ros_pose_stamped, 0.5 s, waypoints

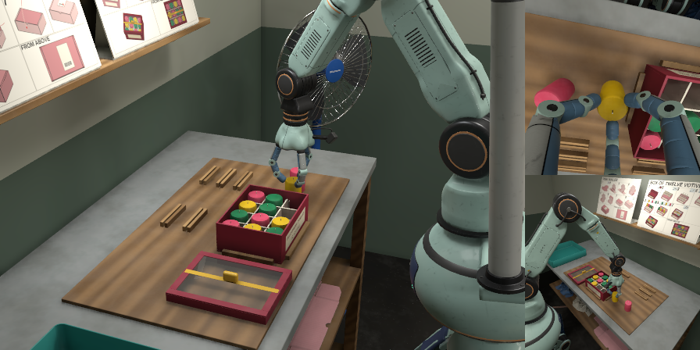R 391 -157 92, 0 0 -100, 35 94 0, 36, tips 0 -25 146, 22 13 146, -24 13 146. Base. Camera -11 1183 776, 31 -85 -44, -94 -34 0
pose: {position: {x: 0.3908, y: -0.1568, z: 0.0916}, orientation: {x: -0.178, y: -0.984, z: -0.001, w: 0.002}}
gripper: {position: 0.0361}
thumb: {thumb_x: 0.0000, thumb_y: -0.0254, thumb_z: 0.1456}
index: {index_x: 0.0224, index_y: 0.0127, index_z: 0.1461}
middle: {middle_x: -0.0236, middle_y: 0.0135, middle_z: 0.1458}
base: {forward: 0.0000, left: 0.0000, turn_left: 0.000}

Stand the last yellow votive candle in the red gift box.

pose: {position: {x: 0.3753, y: -0.1117, z: 0.1662}, orientation: {x: -0.324, y: -0.946, z: 0.001, w: 0.003}}
gripper: {position: 0.0215}
thumb: {thumb_x: 0.0000, thumb_y: -0.0143, thumb_z: 0.1411}
index: {index_x: 0.0071, index_y: 0.0043, index_z: 0.1393}
middle: {middle_x: -0.0085, middle_y: 0.0050, middle_z: 0.1393}
